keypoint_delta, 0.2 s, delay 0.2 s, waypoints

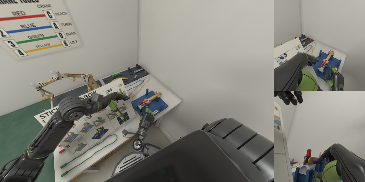R 55 565 326, 3 37 93, 50 -81 31, 13, tips 15 27 124, 15 67 126, 6 43 73, -10 41 66, -21 40 59. L -57 399 241, 67 74 -9, -12 -1 -99, 96, tips 15 12 123, 21 -106 124, 4 -106 125, -13 -107 122, -28 -104 102. Base. Head -24 49. Camera 623, 0 75 66, 100 0 0

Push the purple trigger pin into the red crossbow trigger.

R498500504501496501497503498t500501501i500500500m500500501r500500500l500499501 L500500499500500501500500501r500500500 B500501499
